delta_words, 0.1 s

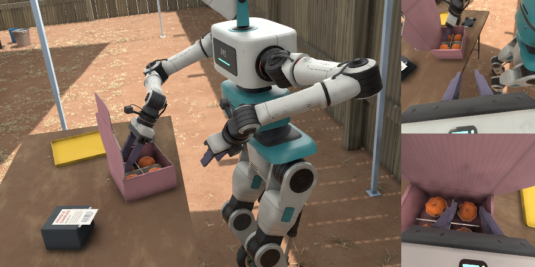R -350 777 1448, -53 81 -25, -41 1 91, 68. L -29 659 1216, -39 72 57, 82 0 57, 39. Base. Camera 1633, -4 42 90, 100 9 0

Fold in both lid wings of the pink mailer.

R left 1 up 42 away 3 tipaway 0 B500500500
